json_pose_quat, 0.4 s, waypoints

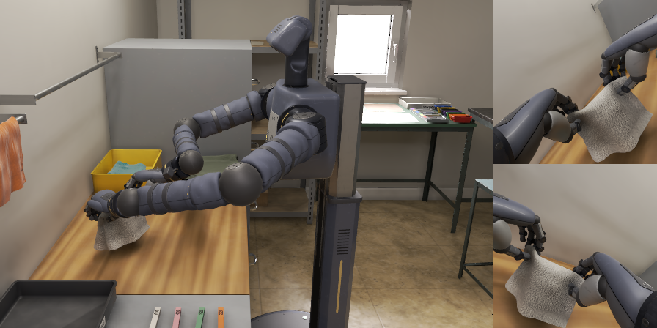R 551 60 131, 42 -1 -91, 82 -41 39, 9, tips 17 41 122, 21 64 125, 4 65 124, -13 61 122, -27 63 109. L 619 157 130, 20 -47 -86, -60 64 -49, 7, tips 16 -41 121, 21 -63 125, 4 -64 124, -13 -61 121, -28 -61 109. Base. Camera 402 1442 731, -13 -93 -33, -99 14 1
{"right": {"position": [0.551, 0.060, 0.131], "rotation": [0.122, 0.821, 0.527, 0.180], "gripper": 0.009, "thumb": [0.017, 0.041, 0.122], "index": [0.021, 0.064, 0.125], "middle": [0.004, 0.065, 0.124], "ring": [-0.013, 0.061, 0.122], "little": [-0.027, 0.063, 0.109]}, "left": {"position": [0.619, 0.157, 0.130], "rotation": [0.014, -0.333, 0.905, -0.264], "gripper": 0.007, "thumb": [0.016, -0.041, 0.121], "index": [0.021, -0.063, 0.125], "middle": [0.004, -0.064, 0.124], "ring": [-0.013, -0.061, 0.121], "little": [-0.028, -0.061, 0.109]}, "base": [0.000, 0.000, 0.000]}

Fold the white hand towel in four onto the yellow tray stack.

{"right": {"position": [0.566, 0.001, 0.155], "rotation": [0.153, 0.781, 0.568, 0.209], "gripper": 0.000, "thumb": [0.017, 0.048, 0.119], "index": [0.020, 0.057, 0.123], "middle": [0.004, 0.063, 0.124], "ring": [-0.013, 0.062, 0.122]}, "left": {"position": [0.620, 0.107, 0.154], "rotation": [0.060, -0.378, 0.869, -0.314], "gripper": 0.000, "thumb": [0.017, -0.048, 0.119], "index": [0.021, -0.054, 0.122], "middle": [0.004, -0.062, 0.123]}}
